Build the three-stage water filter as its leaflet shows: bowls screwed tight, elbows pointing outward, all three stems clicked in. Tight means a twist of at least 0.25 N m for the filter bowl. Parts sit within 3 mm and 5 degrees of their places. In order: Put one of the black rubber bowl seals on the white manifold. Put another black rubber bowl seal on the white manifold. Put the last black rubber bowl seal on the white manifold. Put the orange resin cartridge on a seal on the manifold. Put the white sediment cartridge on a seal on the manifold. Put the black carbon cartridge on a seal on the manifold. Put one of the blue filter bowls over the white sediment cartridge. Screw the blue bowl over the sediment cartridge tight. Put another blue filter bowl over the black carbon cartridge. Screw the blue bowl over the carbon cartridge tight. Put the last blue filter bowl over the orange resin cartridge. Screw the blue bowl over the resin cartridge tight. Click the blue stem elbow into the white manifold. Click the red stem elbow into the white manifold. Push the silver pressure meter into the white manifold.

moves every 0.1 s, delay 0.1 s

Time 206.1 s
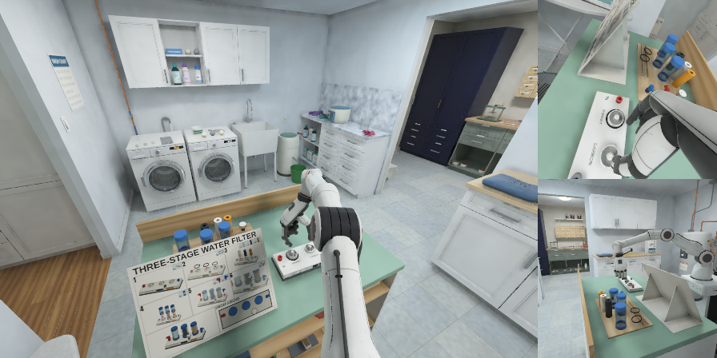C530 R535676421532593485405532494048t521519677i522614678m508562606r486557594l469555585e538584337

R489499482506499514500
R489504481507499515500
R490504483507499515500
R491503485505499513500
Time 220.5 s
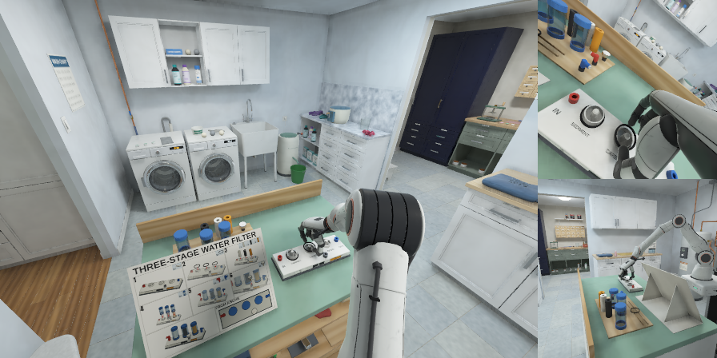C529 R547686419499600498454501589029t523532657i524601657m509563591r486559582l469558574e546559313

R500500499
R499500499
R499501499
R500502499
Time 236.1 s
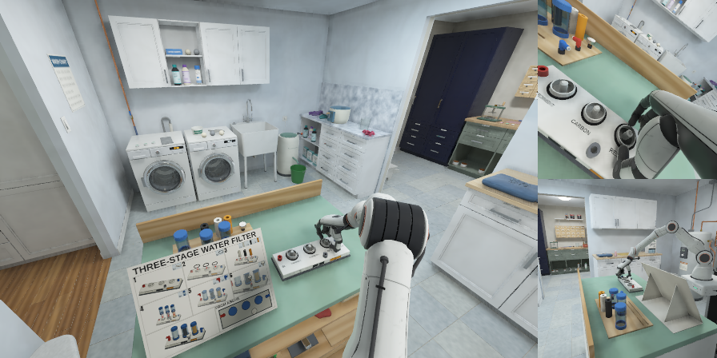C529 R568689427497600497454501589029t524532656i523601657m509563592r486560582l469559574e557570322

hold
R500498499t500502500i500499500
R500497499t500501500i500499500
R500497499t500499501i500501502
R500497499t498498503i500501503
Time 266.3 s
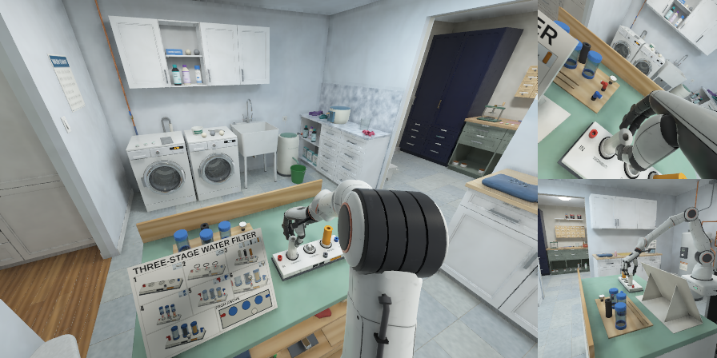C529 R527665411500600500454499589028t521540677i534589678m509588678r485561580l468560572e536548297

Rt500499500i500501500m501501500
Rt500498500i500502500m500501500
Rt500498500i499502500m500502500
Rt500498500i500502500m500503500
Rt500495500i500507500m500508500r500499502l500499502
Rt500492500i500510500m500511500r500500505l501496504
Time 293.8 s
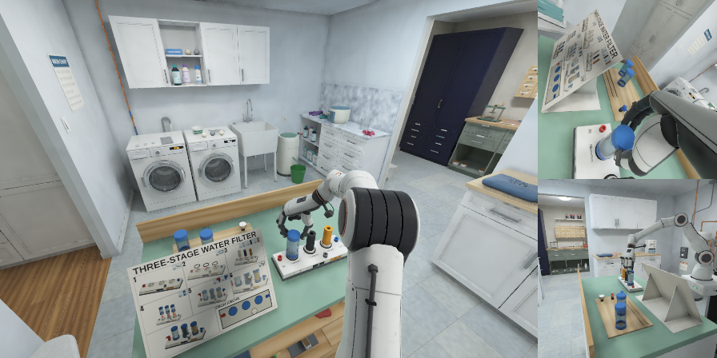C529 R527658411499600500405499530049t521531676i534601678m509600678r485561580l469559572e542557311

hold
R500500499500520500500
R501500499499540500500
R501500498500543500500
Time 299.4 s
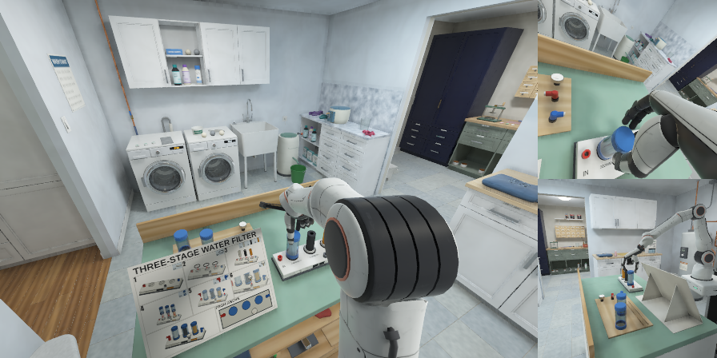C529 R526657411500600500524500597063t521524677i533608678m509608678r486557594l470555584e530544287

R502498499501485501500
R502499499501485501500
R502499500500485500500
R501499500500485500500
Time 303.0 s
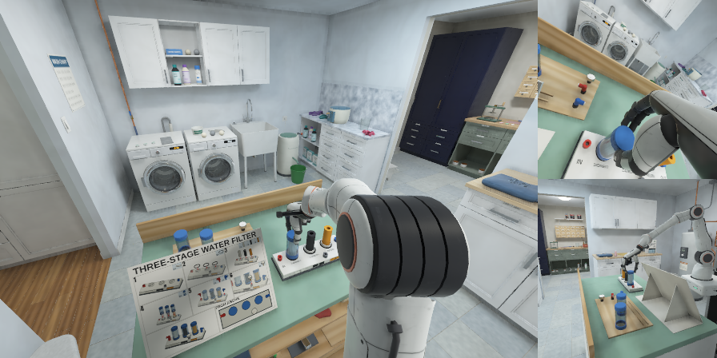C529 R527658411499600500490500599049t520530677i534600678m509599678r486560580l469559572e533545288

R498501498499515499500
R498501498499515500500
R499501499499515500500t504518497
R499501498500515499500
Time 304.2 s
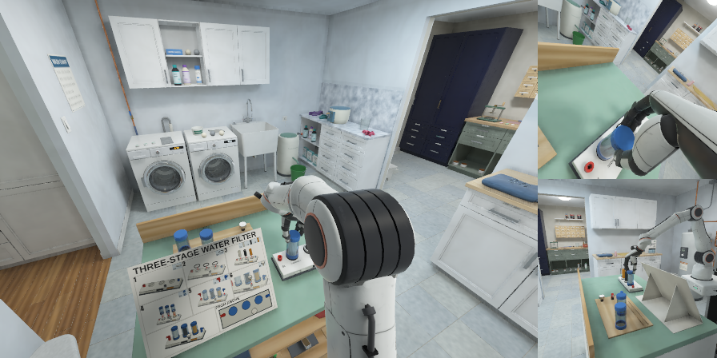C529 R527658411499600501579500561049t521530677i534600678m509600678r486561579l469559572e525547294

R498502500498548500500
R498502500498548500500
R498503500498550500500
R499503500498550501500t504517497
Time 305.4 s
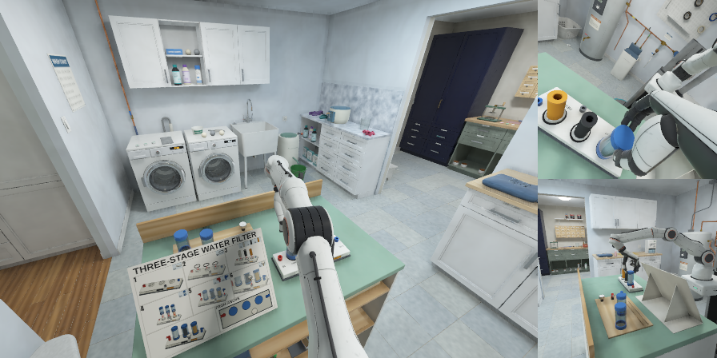C529 R526658411501600500539500408052t522528677i534602678m509601678r486561579l469559572e522585337

R501498499500483501500t500498500i500502500m500502500
R501497499500465500500t500496500i500504500m500505500r500500501l500500501
R499496499501456500500i500504500m500507500r500500504l500499502
R499496499501454500500m500505500r500499506l501497507
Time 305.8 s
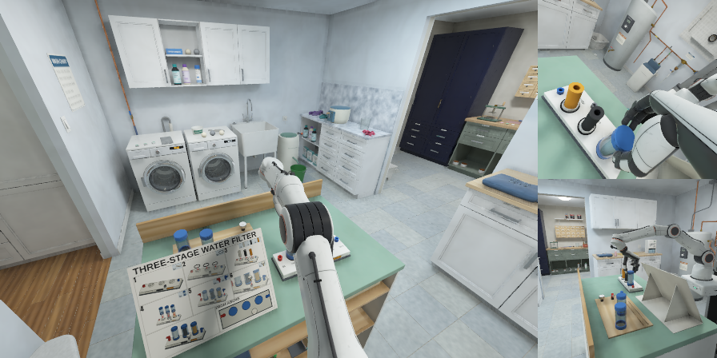C529 R527658411499600499575500433060t522525677i534606678m509607678r486561581l468559573e518574330

R500497499501452499500m500502500r500497510l501498505
R501497499502451499500i500501500l501498507
R500496499502450500500r500499503l501499506
R500496498502452500500t500501500r500500503l501499505
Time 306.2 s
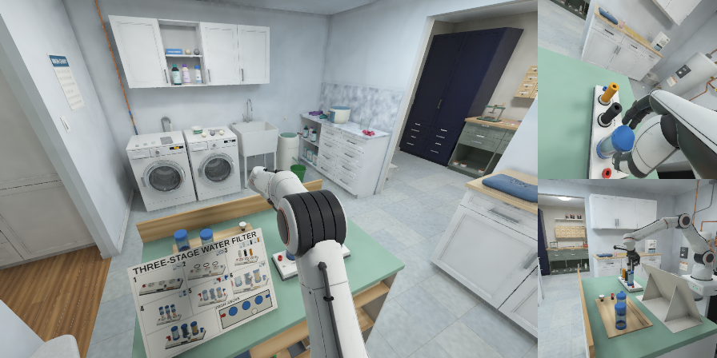C529 R527658411499600499600501501063t522524677i534608678m509609678r486558590l469556582e518558312

R500497499502452499500
R501497499502453500500
R501497499502453500500r500499502l500500501
R501497498502458500500
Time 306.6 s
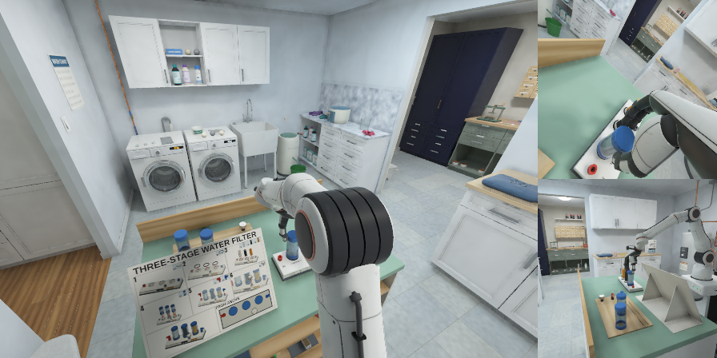C529 R526657411500600499579501561062t522525677i534608678m509609678r486558592l470556584e523549299

R501497498502466501500
R501498499501469501500
R501498499501473501500
R502497500502479501500
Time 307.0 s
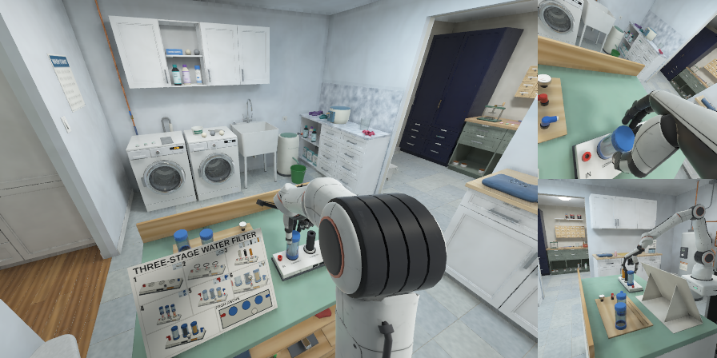C529 R526657411501600499533501594062t522525677i534608678m509609678r486557594l469556585e529545288

R502498500502483501500
R501498499501485501500
R501498499500485501500
R502498500500485501500
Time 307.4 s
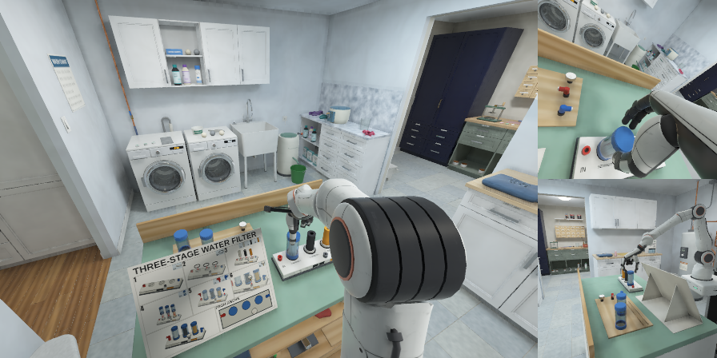C529 R526657411501600499509501600062t522525677i534608678m509609678r486557594l469556585e531544287

R502499500501485501500
R501499499501485501500
R501499499500484501500
R501498500500484501500
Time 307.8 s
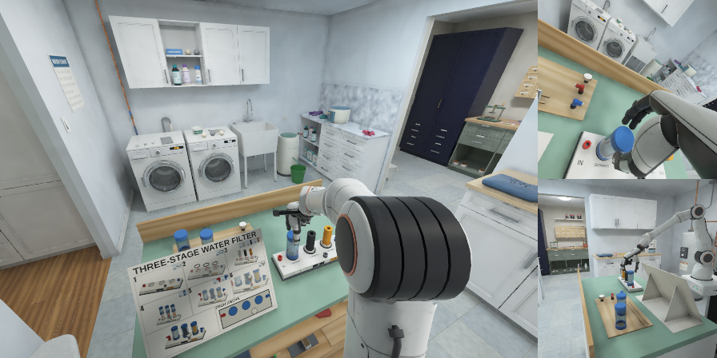C529 R526657411501600500485501599062t522525677i534608678m509609678r486557594l469556585e533544288

R501498500501484501500
R500499499500484501500
R500499500500484501500
R500499500500482501500
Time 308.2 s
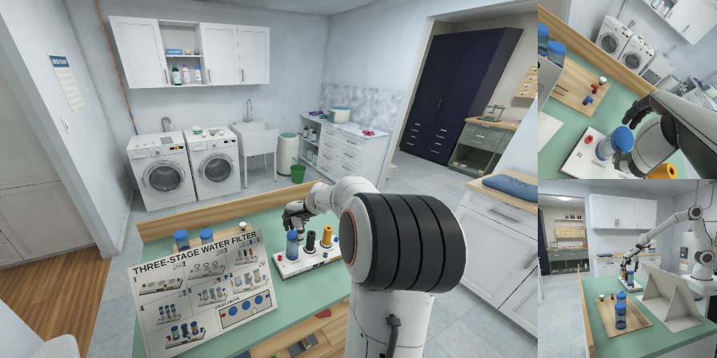C529 R526657411501600500462500593062t522525677i534608678m509609678r486557594l469556585e534546291

R500499499500476501500
R501500499500470501500
R501500500500468501500t499502500i500498500m500497500
R501500500500463501500t499505500i500495500m500495500
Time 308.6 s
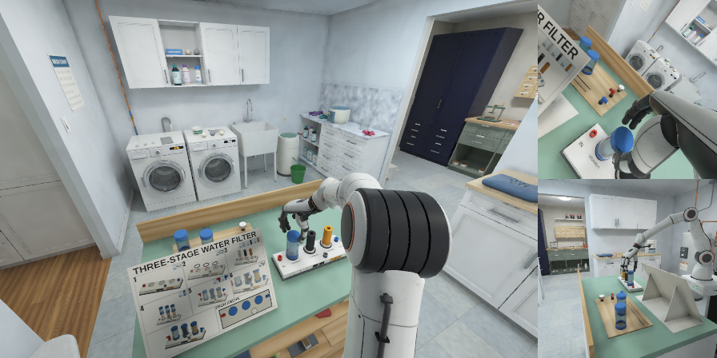C529 R526657411501600501427500569061t522525677i534608678m509608678r486557594l469556585e538549299

R500500499500457501500m500495500
R501503499499468501500t500505500i500495500m500495500
R501505499498487501500t500499500i500495500m500495500
R500503499i500495500m500495500
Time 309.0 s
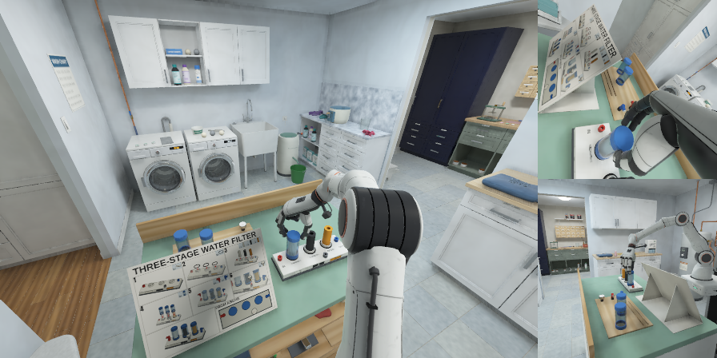C529 R526658411500600501405500532052t521528677i534602678m509601678r486557594l469556585e541556310

Rt500501500i499500500m500499500
Rt501509498i499498499m500498499r500500498l501500498
Rt501516497i499496499m500496498r500500496l501500496
R500500498500501500500t501519497i499492499m500493498r500500496
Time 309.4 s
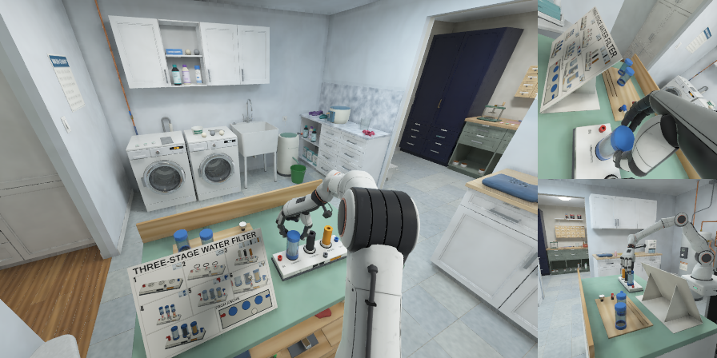C529 R526659411500600500405500532050t521529676i533602678m509600678r486557592l470556583e541557311

R500500499500515500500t501517497r500500496l501501496
R500500499500534500500r500500496l501501496
R500500498500542500500r500500496
R500500498500538500500t502517497r500501496l500501497
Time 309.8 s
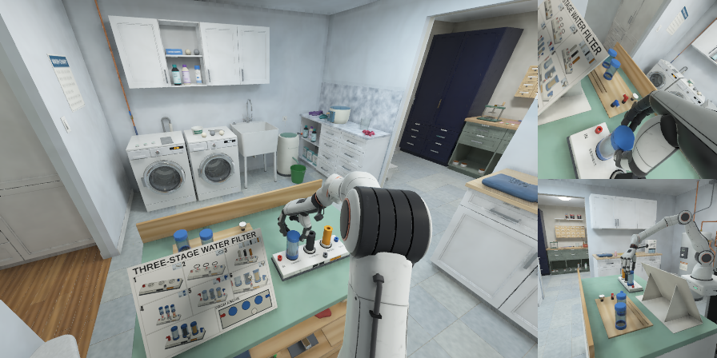C529 R526659411499600499426500567049t520530676i534601678m509600678r486557587l470557578e539550302

R499500498501533499500r500501496l500501497
R499500498501531499500
R499500498500524499500r499501496l500501497
R499500499500517499500
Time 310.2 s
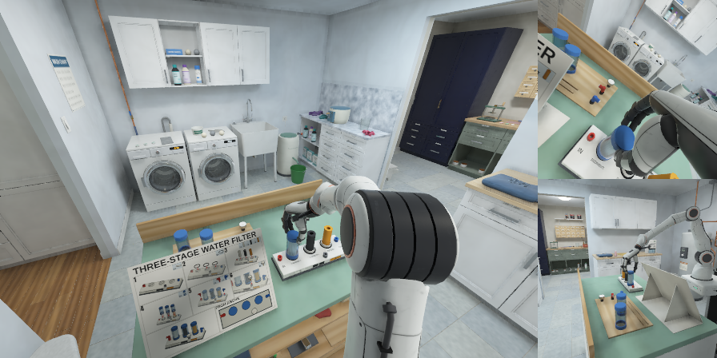C529 R527659411499600500459500591049t520530676i533601678m509600678r487558583l470558575e536547294

R499500499500515499500
R499501499500515499500t504517497r500502499l500501499
R499501499500515499500
R499501498500515499500
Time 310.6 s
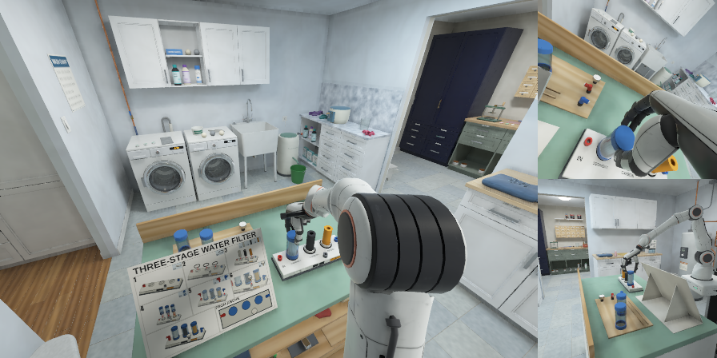C529 R527659411499600500481500598049t520530676i533601678m509600678r486559580l469559573e533545290

R499501498500515499500r499502499
R499501499499515499500
R498501499499515499500
R498501499500515500500
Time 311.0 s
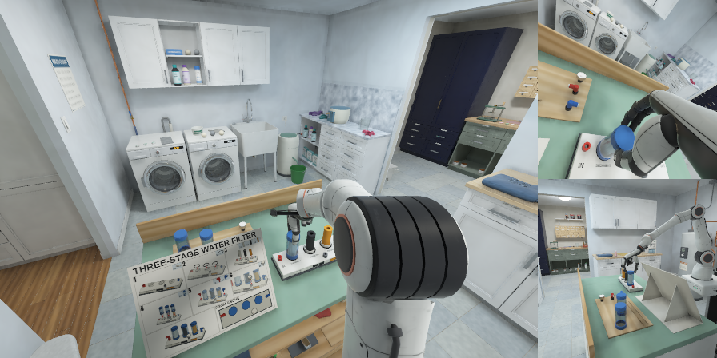C529 R527659411500600500507500600049t521530676i533601678m509600678r485561580l469559573e531544287

R498501499500515500500
R499501499499515499500
R498501499499515499500
R498501499499517499500
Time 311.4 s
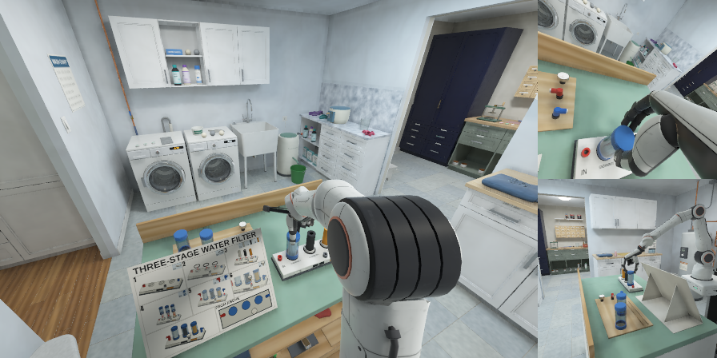C529 R527659411499600500526500597049t520530676i533601678m509600678r485561580l469559573e530544287

R498502499499524500500
R498502499499531500500
R498502499499534499500
R498502499499539499500
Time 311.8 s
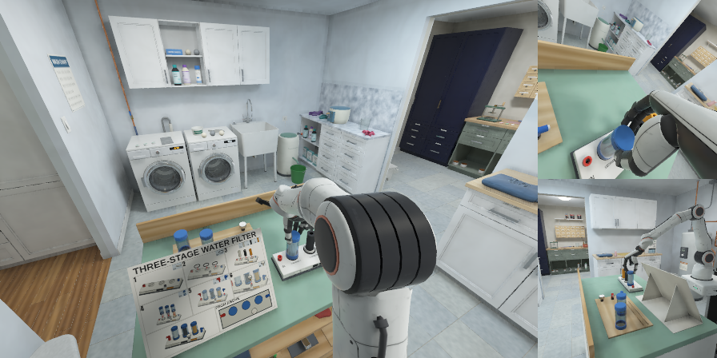C529 R527659411499600501560500580049t520530676i533601678m509600678r485561580l469559573e527545290

R498502500499545500500
R498502500498548500500
R499502500498548500500
R499502500498549500500
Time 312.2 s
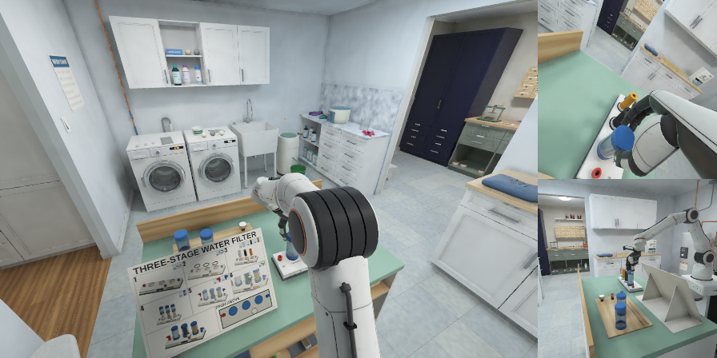C529 R527658411500600502599500516049t521530676i533601678m509600678r485561580l469559573e519554308

R499502500498550500500
R499502500498550501500
R500502500498549501500
R500502500499548501500
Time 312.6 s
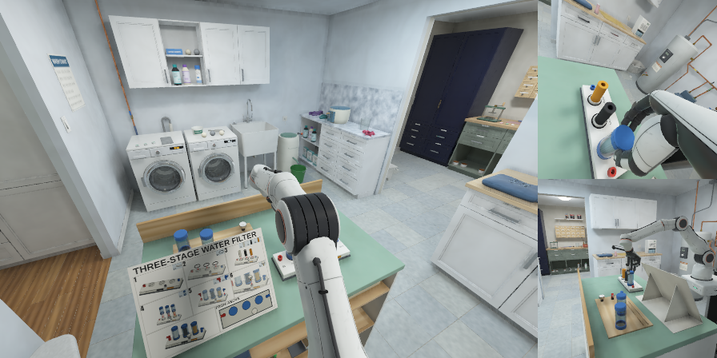C529 R527658411501600501588500452049t521530676i534601678m509600678r485561580l469559573e517566322

R500502500499548501500
R501502500499543502500t502511499i500494499m500495499
R501502500500526502500t500503500i500498500m500499500
Rt500499500i500501500m500501500
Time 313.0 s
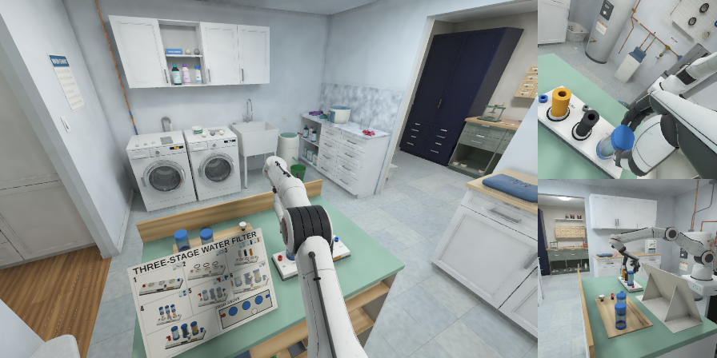C529 R526659411501600500541500409050t521530677i534601678m509600678r485561580l469559573e521583336

R500500499500499501500i499502500m500501500
R500499499500493501500t501499500i500502500m500502500
R501498499500477500500t500498500i500503500m500503500
R501497499501461500500t500495500i500505500m500507500r500499502l500499502
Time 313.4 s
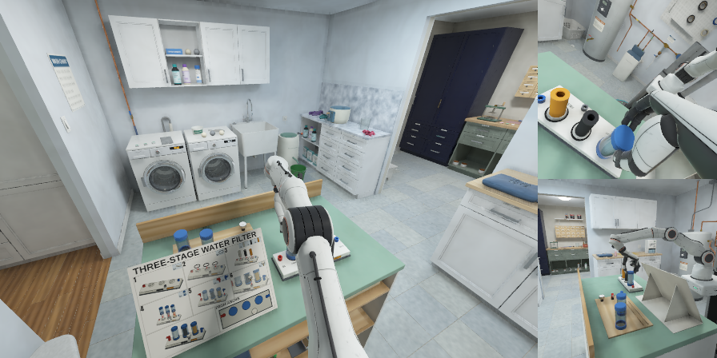C530 R527659410500600500552500415055t521528677i534604678m509603678r485561580l469559573e520582335

R499496499501453500500r501496505l501497504
R499496499501452500500t500498500m500503500r500497509l501497508
R500497499501452499500r500500506l501499505
R500496499501452499500t500501500r500499504l500500503
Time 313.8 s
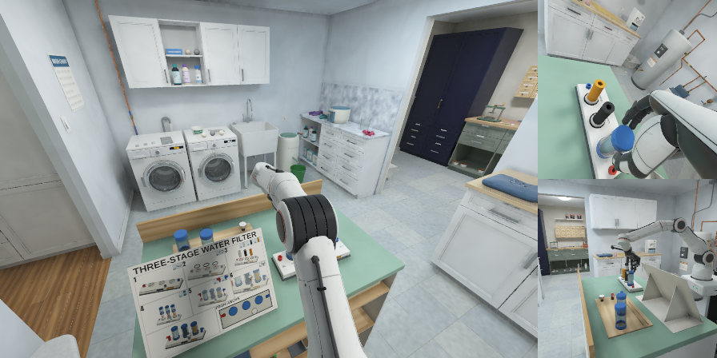C529 R527658411499600499592500461063t521524677i533608678m509608678r486558587l469556579e517569324

R500496499501451500500r500500503l500500502
R501496499502452500500l500500502
R501498499502452500500r500500503l501500502
R500498498502453500500t500503500i500496500m500497500r500499504l501499503
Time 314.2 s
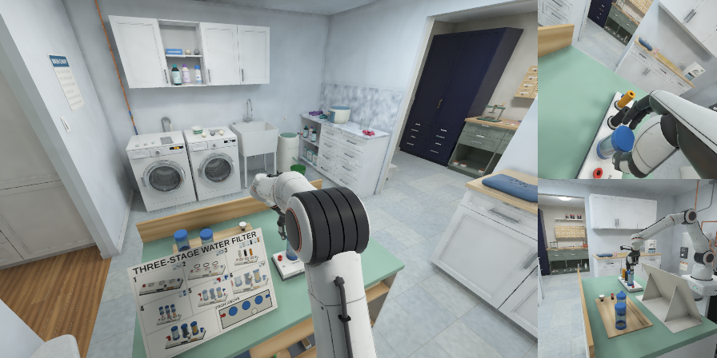C529 R527658411500600499591501542063t521525677i533609678m509608678r486558591l469556582e521551302

R500498498502453500500t500505500i500494500m500495500l501499503
R501498499502456501500t500505500i500494500m500495500
R502500499502472501500t500505500i500494500m500495500
R502502499t500504500i500499500m500500499
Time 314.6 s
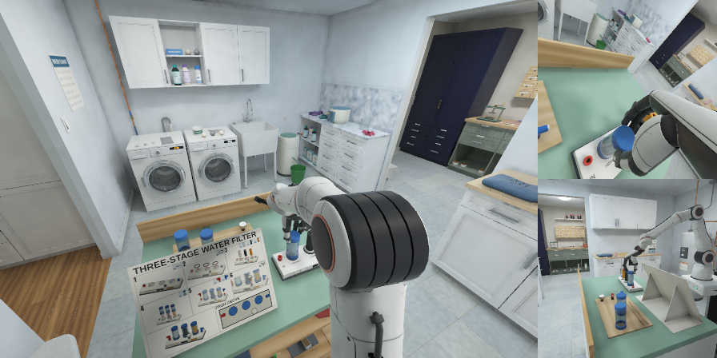C529 R526658411500600499551501586053t522529677i534603679m509603678r486557594l470555585e527545291

Rt500503499i500498499m500499499r500500499
Rt500509499i500495499m500496499r500501497l501500497
Rt501514497i499491498m500492498r500500496l501501496
Rt501515497r500500496
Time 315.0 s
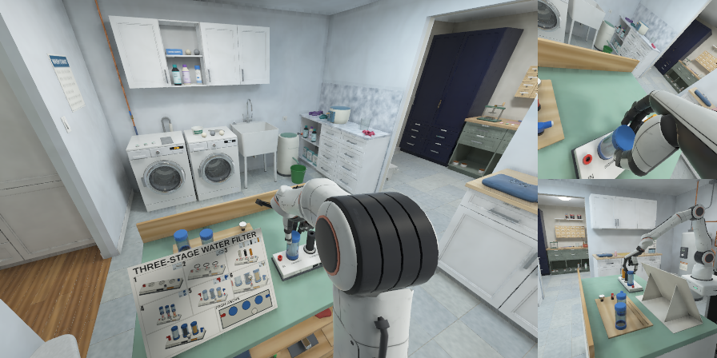C529 R526659411500600500551500586051t521530677i534602678m509603677r486557592l470556583e527545290

R500500499500502500500t501516497i499491498m500492498r500500496l501501496
R500501499500513500500r500500496
R501501499500525500500r500501496l501501497
R500501499499531500500r500501496l500501497
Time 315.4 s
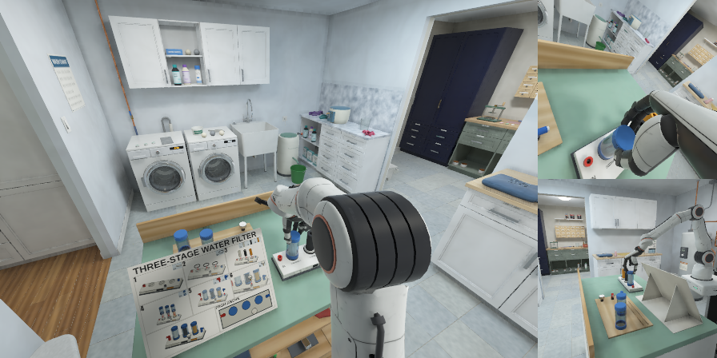C529 R526659411499600500566500575049t521531676i534601678m509602677r486557586l470557578e526546293

R500501499499532499500
R500501499499530499500t502516497r499501496l500501497
R500501498499527500500
R500501498499526500500r499501497l500501497
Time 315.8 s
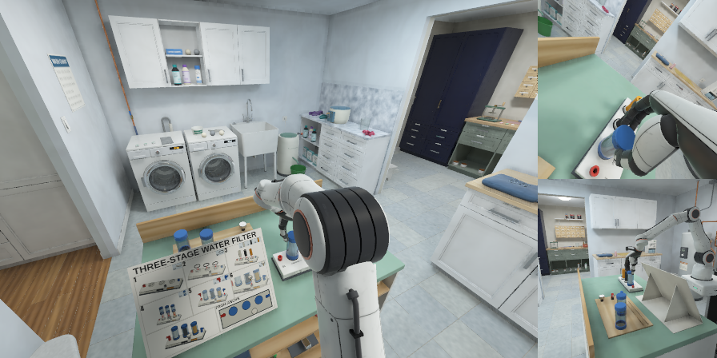C529 R526659411500600501590500543049t521531676i534601678m509602677r486558583l470558575e522550300

R500501498499525500500
R500502498499525500500r500502498l500501498
R500502498499525500500
R500502498499526500500
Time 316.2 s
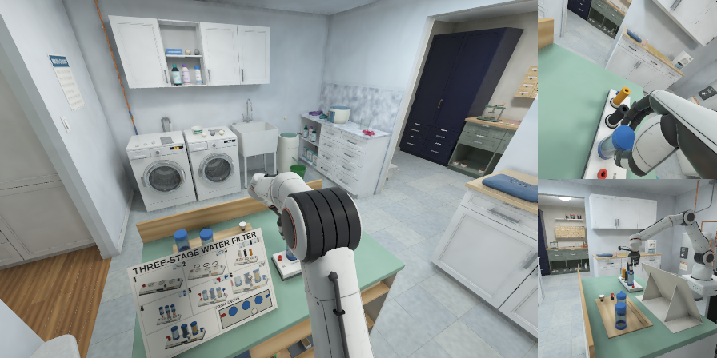C529 R527659411500600501600500502049t520531676i534601678m509602677r486560580l469560572e518557311

R500502498499526500500
R500502498498526500500t506516498r500501499
R500501497498526501500
R501499499501491500500t511515498
